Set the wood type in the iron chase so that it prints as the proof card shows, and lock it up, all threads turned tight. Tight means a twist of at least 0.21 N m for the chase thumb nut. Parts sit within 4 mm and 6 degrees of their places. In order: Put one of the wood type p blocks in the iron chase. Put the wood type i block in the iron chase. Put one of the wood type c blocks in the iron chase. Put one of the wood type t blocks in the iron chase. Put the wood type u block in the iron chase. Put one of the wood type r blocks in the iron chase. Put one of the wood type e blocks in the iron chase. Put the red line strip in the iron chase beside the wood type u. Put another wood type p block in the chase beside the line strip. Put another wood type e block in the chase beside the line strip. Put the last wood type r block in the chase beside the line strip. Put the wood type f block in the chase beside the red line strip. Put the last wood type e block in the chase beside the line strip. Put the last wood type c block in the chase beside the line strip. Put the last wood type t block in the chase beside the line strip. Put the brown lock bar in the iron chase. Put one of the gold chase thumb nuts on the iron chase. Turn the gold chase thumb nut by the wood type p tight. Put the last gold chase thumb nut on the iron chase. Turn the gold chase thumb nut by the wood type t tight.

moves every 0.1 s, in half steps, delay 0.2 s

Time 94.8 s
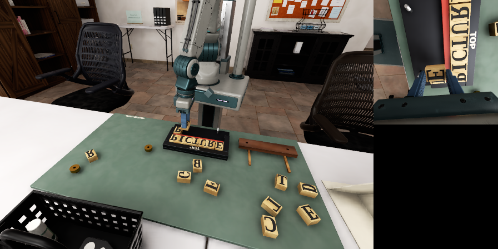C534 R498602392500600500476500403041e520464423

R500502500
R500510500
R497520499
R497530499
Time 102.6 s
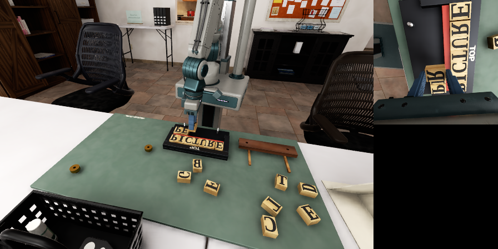C534 R505604390500600500477500403041e523465421

R496530498
R496524498
R496514498
R499508498
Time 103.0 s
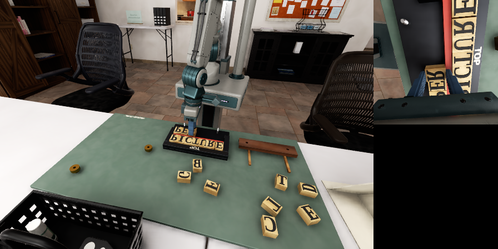C534 R505611390500600500477500403041e520469415

hold
hold
hold
R499500498500500500510
R499500498500500500505
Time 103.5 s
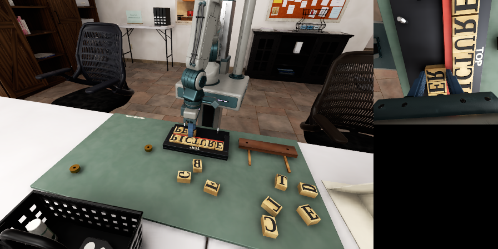C534 R505612390500600500477500403041e520470414

hold
hold
R499492503
R499480503
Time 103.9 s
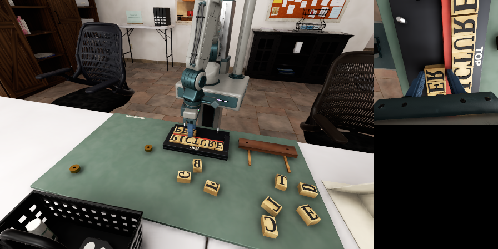C534 R505612389500600500477500403046e520470414

R503462491500494500500
R508444470500482500500
R513446438500462500512
R518466403500440500500
